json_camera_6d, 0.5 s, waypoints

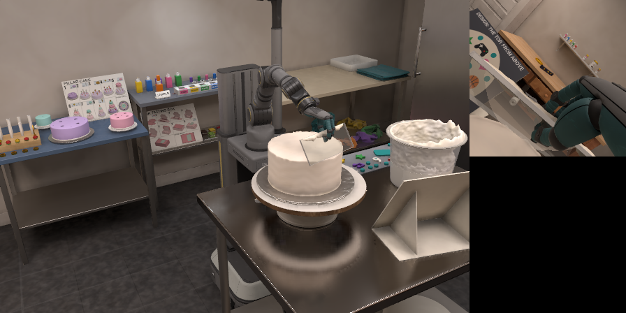R 307 -61 1467, 26 96 9, 45 -4 -89, 0, tips 10 26 105, 18 38 100, 3 40 101. Base. Camera 895, -4 -91 -42
{"arm": {"position": [0.307, -0.061, 1.467], "rotation": [0.852, -0.269, 0.448, 0.455, -0.042, -0.890], "gripper": 0.000, "thumb": [0.010, 0.026, 0.105], "index": [0.018, 0.038, 0.100], "middle": [0.003, 0.040, 0.101]}, "base": [0.000, 0.000, 0.000]}

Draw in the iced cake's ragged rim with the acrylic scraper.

{"arm": {"position": [0.287, -0.067, 1.494], "rotation": [0.852, -0.269, 0.449, 0.455, -0.040, -0.889], "gripper": 0.000, "thumb": [0.011, 0.041, 0.101], "index": [0.016, 0.030, 0.096], "middle": [0.004, 0.035, 0.098]}, "base": [0.000, 0.000, 0.000]}
